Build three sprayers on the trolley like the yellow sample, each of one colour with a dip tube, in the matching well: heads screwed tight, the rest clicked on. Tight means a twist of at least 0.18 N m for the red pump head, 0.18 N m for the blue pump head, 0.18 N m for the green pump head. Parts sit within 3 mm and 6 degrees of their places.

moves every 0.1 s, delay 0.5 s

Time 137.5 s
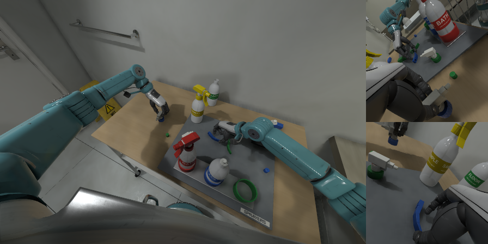C552 R544636331481598493466500594021t515525624i515580625m506543574e604587252 L469623362499600499408500539013t515468624i521440625m504440625e420565312

Rt500503500i500495500
Rt500503500i500496500
Rt500503500i500495500
Rt500503500i500495500
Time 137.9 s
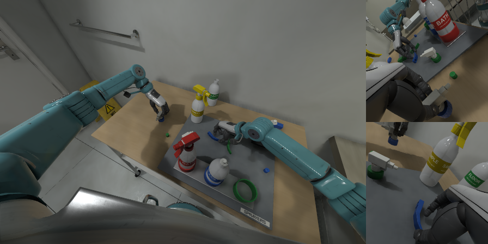C552 R544636331480598493466500594016t515528624i515573625m506543574e604587252 L469623362499600499408500539013t515468624i521440625m504440625e420565312

Rt500504500i500495500
Ri500495500
Rt500504500i500495500
Rt500504500i500495500
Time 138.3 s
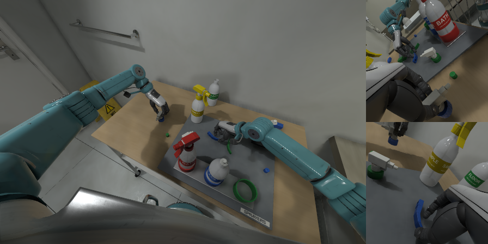C552 R544636331480598493466500594010t515531624i516568625m506543574e604587252 L469623362499600499408500539013t515468624i521440625m504440625e420565312

R500498500500499500500t500491500i500505500
R500495500500497500500t500484500i500512500
R499490501500493500500t500479500i500518500
R499484502500489500500t500480500i500519500
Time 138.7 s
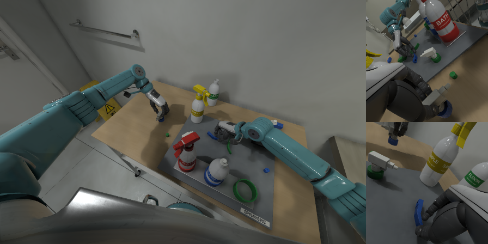C552 R544636331480598493466500594003t515535624i516563625m506543574e604587252 L469623362499600499408500539013t515468624i521440625m504440625e420565312

R498479503500486500500t500481500i500519500
R497477503500484500500t500481500i500519500
R495482505500483500500t500481500i500518500
R494490507500484500500t500481498i500517498
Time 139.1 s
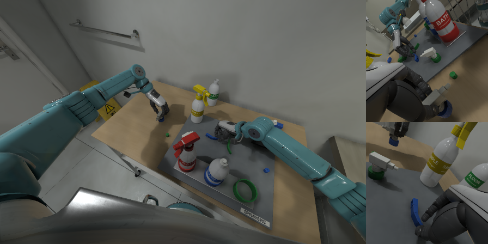C552 R544635331481598492465500594009t515530625i516564626m506543574e604587253 L469623362499600499408500539013t515468624i521440625m504440625e420565312

R494497507500487500500i500511498
R496502505500492500500
R498503503500496500500
R499502501500498500500
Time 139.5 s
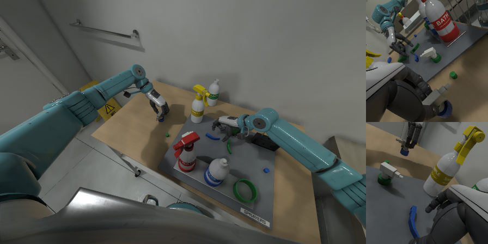C552 R543627332483598489448500585044t515507625i516588626m506543574e605582257 L469623362499600499408500539013t515468624i521440625m504440625e420565312

hold
hold
hold
hold
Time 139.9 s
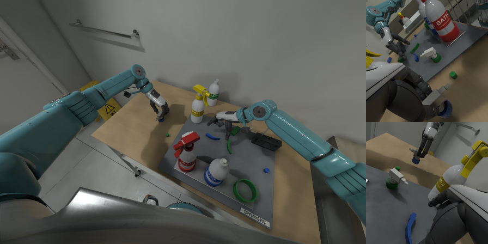C552 R541625334485598486433500574070t515489623i515604624m506543574e602580262 L469623361499600499408500539013t515468624i521440625m504440625e420565312

hold
Lt501489497i500507498m500505498
R500501500500498500500t500509501i500496501
R499503501500494500500
R498505501500490500500i500496501
R497507501500485500500t500503501i500496501
R497509501500482500500i500495500
R497509502500481500500
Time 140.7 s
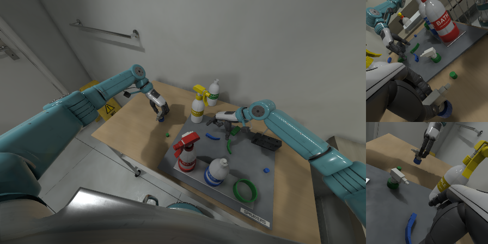C552 R541625334485598486432500573071t515488623i515605624m506543574e602580263 L469623362499600499408500539013t515468624i521440625m504440625e420565312

R497512501500483500500
R498516501500488500500
R499518500500493500500
R499517500
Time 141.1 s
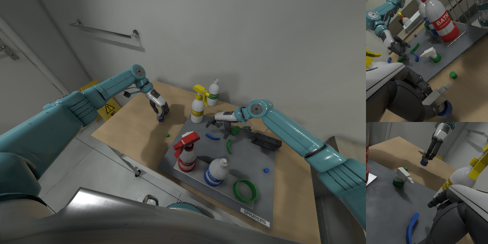C552 R540627335487598484422500563060t515497624i516601625m506543574e599580266 L469623362499600499408500539013t515468624i522440625m504440625e420565312

R500512500
hold
R500501500
hold
